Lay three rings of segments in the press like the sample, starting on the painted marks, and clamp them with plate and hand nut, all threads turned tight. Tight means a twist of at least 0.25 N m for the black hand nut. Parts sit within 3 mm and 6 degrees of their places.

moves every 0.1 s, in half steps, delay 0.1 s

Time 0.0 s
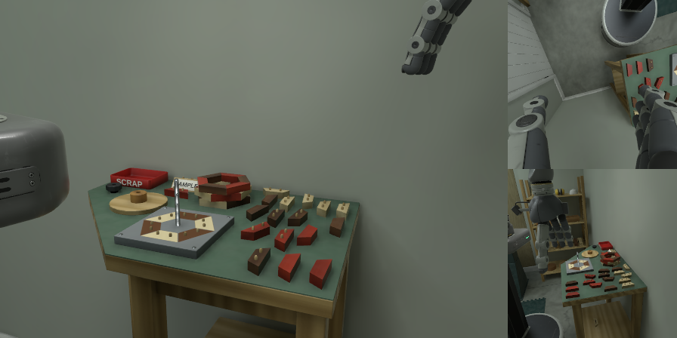C515 R572497370500600500421500562152t500408676i530590678m500590678r470590678e486413325

hold
R501500502i500503499r500503499
R498500504i500513494r500513494
Ri500521490r500521490
Ri500528482r500528482
Ri500521485r500521485
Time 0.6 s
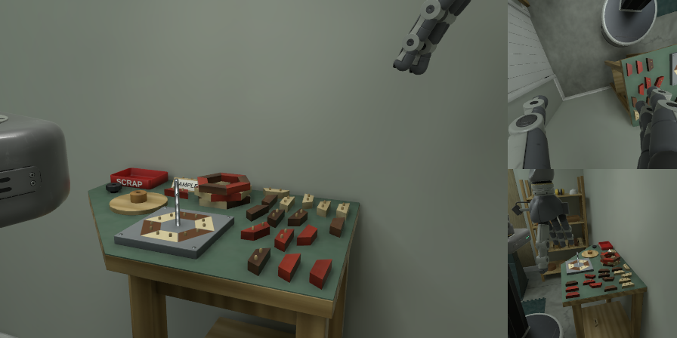C515 R572498371500600500421500562152t500408676i530606671m500590678r470606671e486413325

Ri500512490r500512490
hold
Ri500508494r500508494
R500500497t500496498i500505496m500498500r500505496
Rt500492495i500505496m500499500r500496503
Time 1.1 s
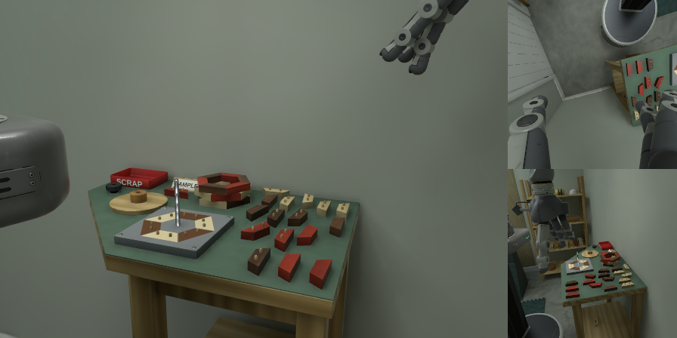C515 R572498371500600500421500562152t500407676i530621661m500590678r470621661e486413325

Rt500499499i500505496m500485505r500487510
Rt500520508m500485505
Ri500503497m500485504r500487509
Rt500521508m500485503r500486508
Rt500513504m500485503r500486508
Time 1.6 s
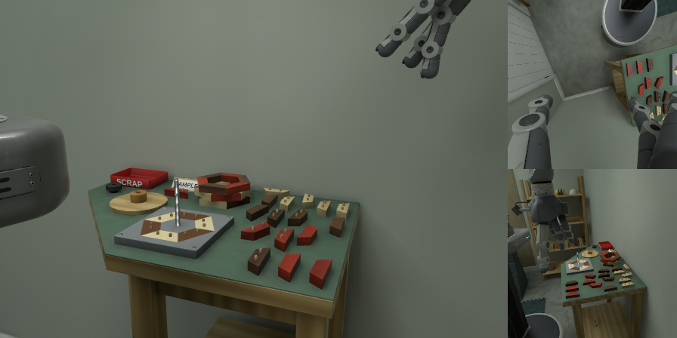C515 R572498370500600500421500562132t500418680i530626656m500574683r470607671e486413325

Rt500508502m500485502r500486507
Rt500506501m500485502r500486507
Rt500506501m500485501r500485506
Rt500506500m500485500r500485506
Rt500506500m500485500r500485505
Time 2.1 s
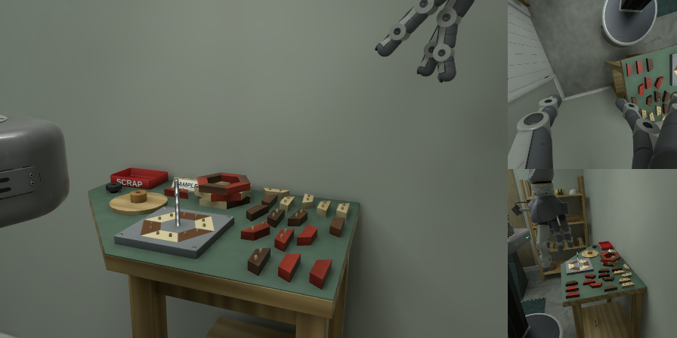C515 R572498370500600500421500562099t500430683i530626655m500552686r470586681e486413325

Rt500506500m500487499r500485504
Rt500508500m500489499r500485504
R500502500t500509500r500485503
R500508500t500510499m500494498r500484502e500508500
R500516500t500510499m500496498r500484502e500518500
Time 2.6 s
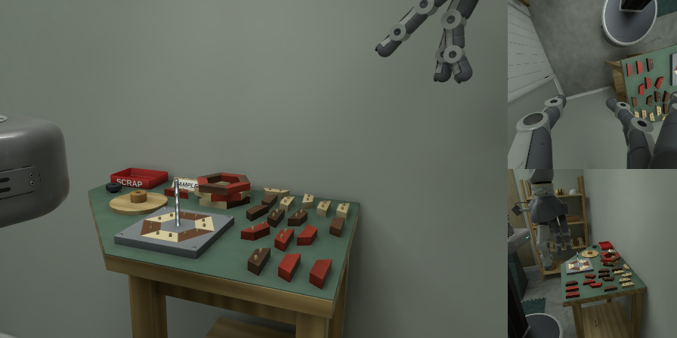C515 R572498370500600500421500562072t500440683i530626655m500535685r470564687e486413325

R500524500t500510498m500496498r500484501e500526500
R500530500t500510498m500496498r500484500e500532500
R500538500t500510498m500495498r500484500e500538500
R500546500t500509498m500496498r500484499e500542500
R500554500t500507498m500496498r500485499e502544499
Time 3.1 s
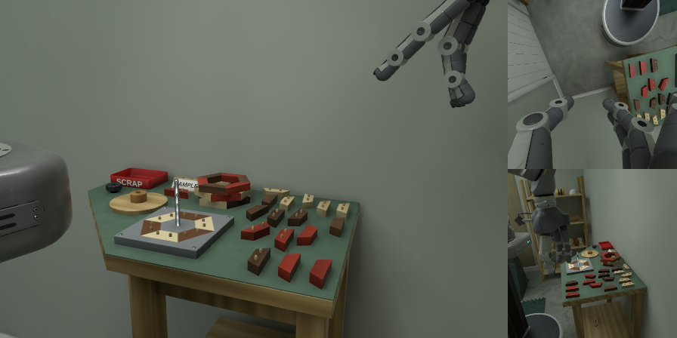C515 R572507370500600500421500562050t500455681i530626655m500528682r470540688e486421325

R500548500t500507498m500496498r500485498e502542499
R499538498t500507497m500496498r500485497e499538498
R497536500t500507497m500497498r500485497e497538500
R498538501t500506497r500485496e498540501
R500540500r500485496e500542500
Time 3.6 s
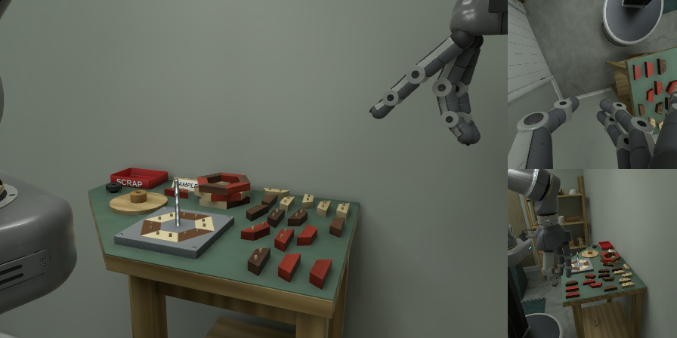C515 R572519370500600500421500562035t500465677i530626655m500523679r470518685e486432324

R500542500r500486495e500542500
R500544500r500486494e500542500
R500540500r500486494e500540500
R500538500r500489494e500540500
R500540500r500491495e500540500
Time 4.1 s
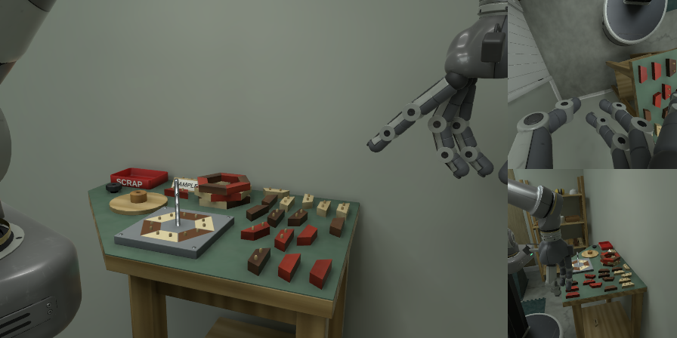C515 R572531370500600500421500562032t500467676i530626655m500522678r470497677e486444325

R500540500r500495496e500540500
R500538500r500496496e500540500
R500538500r500496496e500540500
R499538498r500497496e500540500
R500542500r500497496e500540500
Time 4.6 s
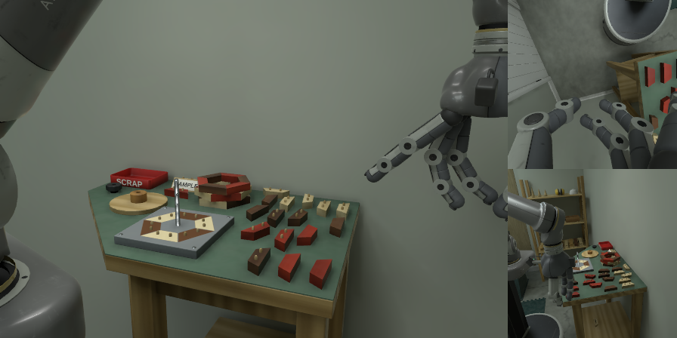C515 R572542370500600500421500562032t500467676i530626655m500522678r470489671e486455325

R500540500r500497496e500540500
R500538500r500497496e500540500
R500538500r500497496e500540500
R500540500r500497496e500540500
R500538500r500497496e500540500
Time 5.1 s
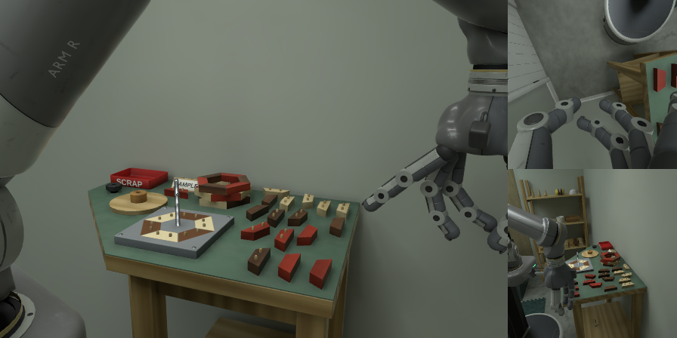C515 R572553370500600500421500562032t500467676i530626655m500522678r470484665e486466325

R500538500r500497496e500540500
R499538498r500497496e500540500
R498542501r500498496e500540500
R498542501r500498496e500540500
R500538500r500498496e500540500
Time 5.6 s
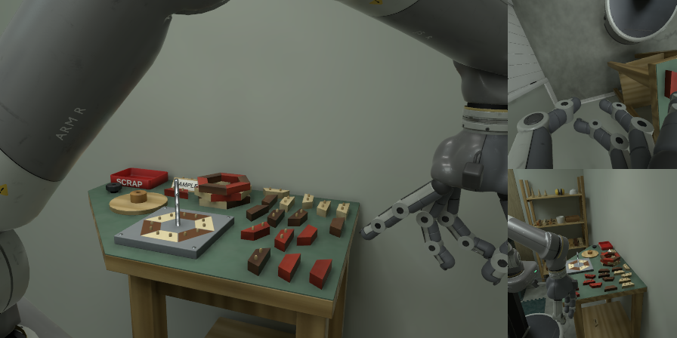C515 R572564371500600500421500562032t500467676i530626655m500522678r470480659e486477325

R500532500r500498496e498538501
R500526500r500498496e497536503
R500518500r500498496e498526501
R500510500r500498496
Rr500499496
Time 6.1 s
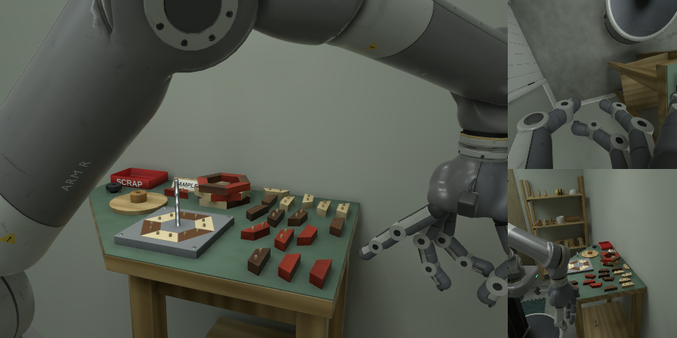C515 R572571371500600500421500562032t500467676i530626655m500522678r470477653e486487325

R500502500r500499496
Rr500499496
Rr500499496
Rr500499496
R493498504r500499496
R482496510497498503500r500499496
R456494525494492505500r500499496
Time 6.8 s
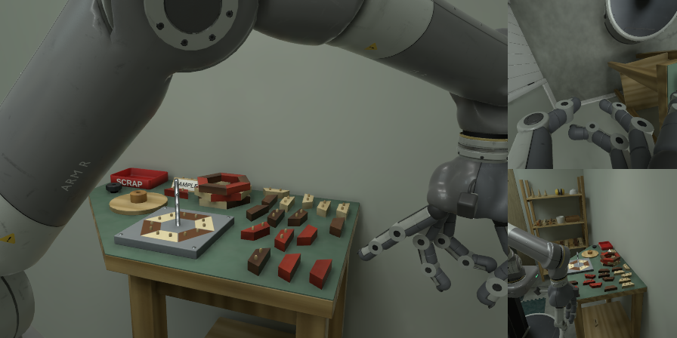C515 R572571371500600500421500562032t500467676i530626655m500522678r470475645e485487325

R423496546488488508500r500499496
R395494560484484509500r500499496
R384496568481482512500r500500496
R382500569482484513500r500500496e473484539
R382502569481484512500r500500496e479488537
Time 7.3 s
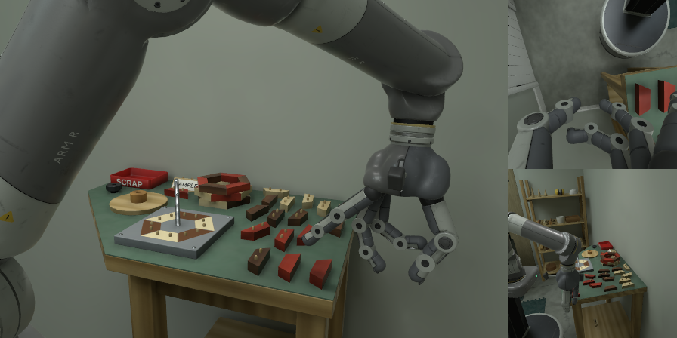C515 R549570383494599488414501551032t500467676i530626655m500522678r470474639e477480333

R379502569481482512500r500500496
R379500572481482512500r500500495
R384500568480484510500r500500495
R389500565481484509500r500500495
R410502552485486508500r500500495
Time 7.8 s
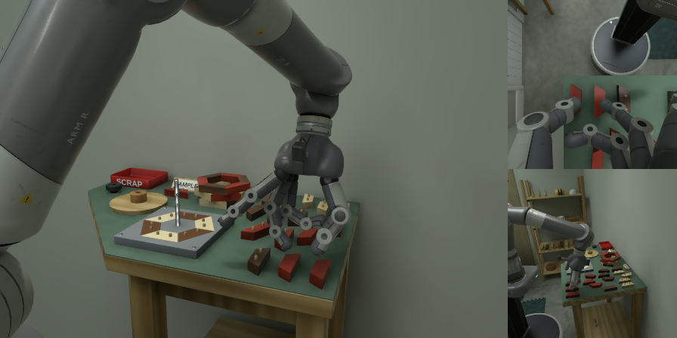C515 R516570402488594468407501537032t500467676i530626655m500522678r470473631e471477345

R444502533490492506500r500500496
R475500514r500500496
R493500504498500501500r500500496
Rr500501496
Rr500501496
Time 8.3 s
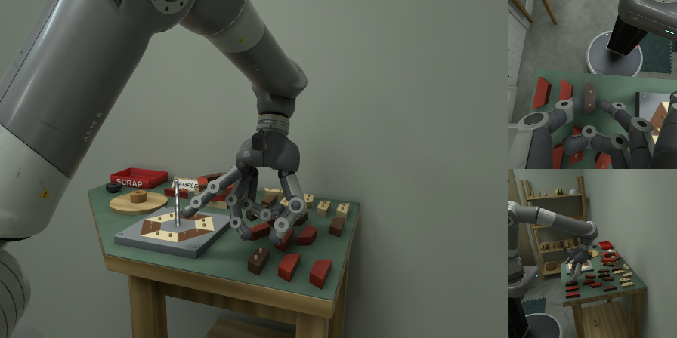C515 R502570409488591460405500530032t500467676i530626655m500523678r470474625e471478352

Rr500501496
R501504502r500501497
R504514507501500502500r500500498
R505520509e520512501
R501522504
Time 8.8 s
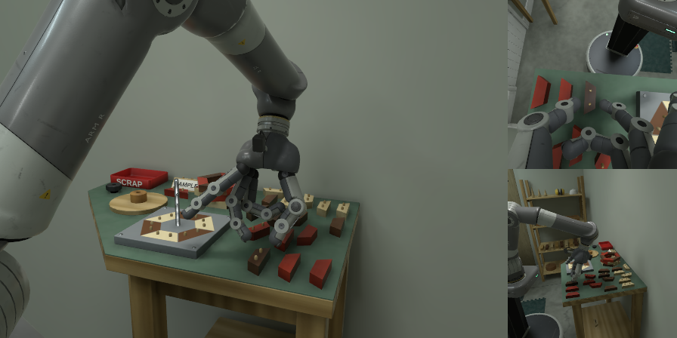C515 R503572410487591460405500530032t500467676i530626655m500523678r470475620e472479352

R500522500
R500520500
R500516500
hold
hold
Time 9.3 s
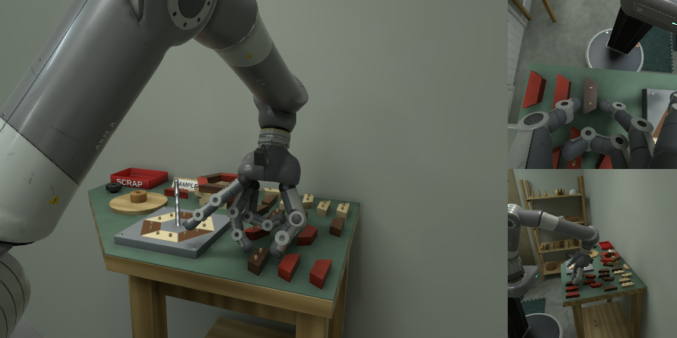C515 R503577411487591460405499530032t500467676i530626655m500523678r470475619e475481353

hold
R500502500
R500506500
R500508500
R500508500
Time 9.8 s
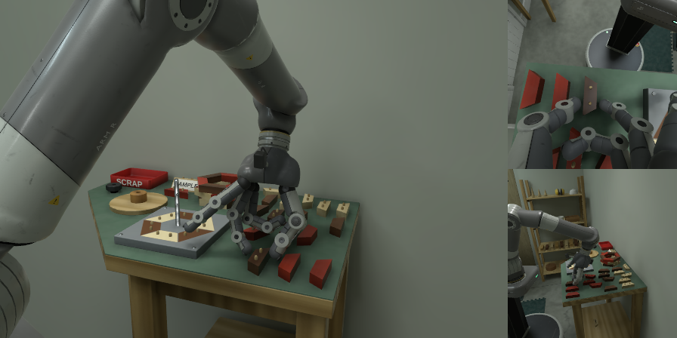C515 R503578411487591460405499530032t500467676i530626655m500523678r470475619e475481353

R500506500
R500508500
R500508500
R500500500
Rt500499500
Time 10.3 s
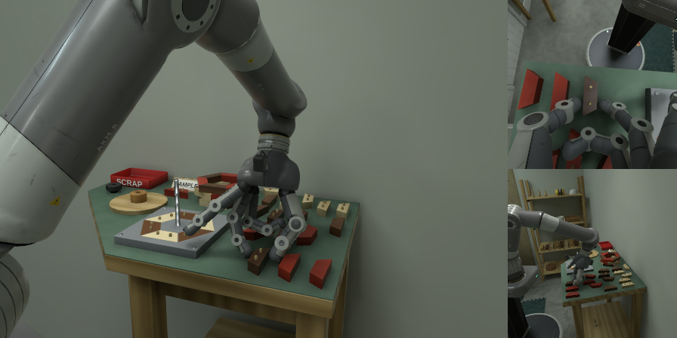C515 R503579411487591460405500530031t500468676i530626655m500523678r470475619e476482353

hold
R499500498
hold
Rt500499501
hold
R500498500499500498500t500500501
R499496498
Rt500501500
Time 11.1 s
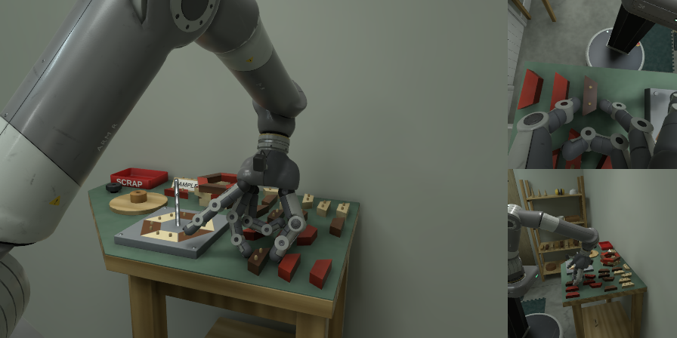C515 R503579411488591460405500530033t500467676i530626655m500523678r470475619e476482353

hold
hold
Rt500506499m500492500
Rm500488496
Rm500488496
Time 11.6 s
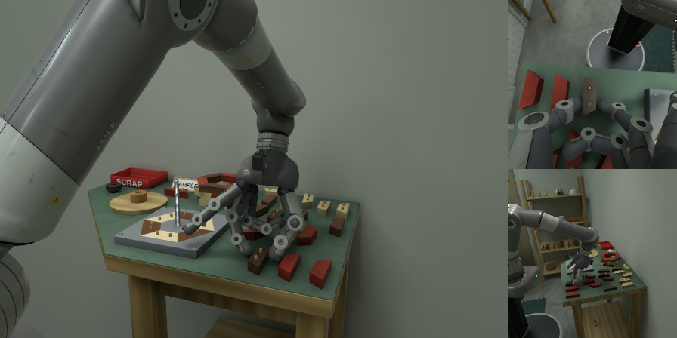C515 R502579411488591460405500530027t500469676i530626655m500520678r470475619e475481353

Rt500503500m500487495
Rt500505500m500487495
Rt500508499m500487494
Rt500511498
Rt500515497
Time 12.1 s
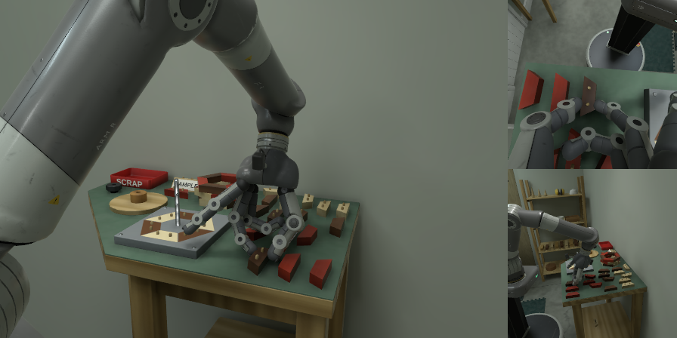C515 R502579411488591460405500530019t500470677i530626655m500512675r470475619e475481353

Rt500517496
Rt500518495
hold
hold
R494486505
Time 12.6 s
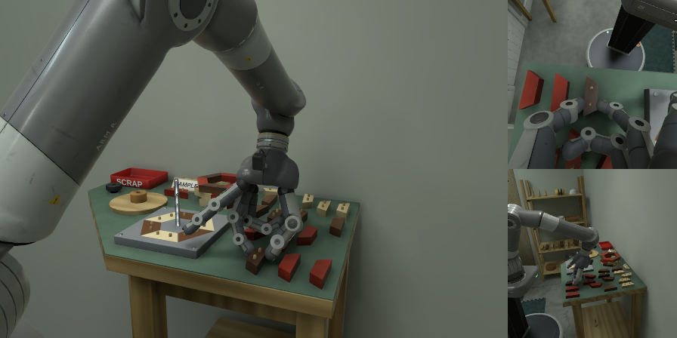C515 R502579411488591459405500530018t500475676i530626655m500517676r470475619e475481353

R486466512
R469438525
R454420535
R443428542
R440448544498504501500
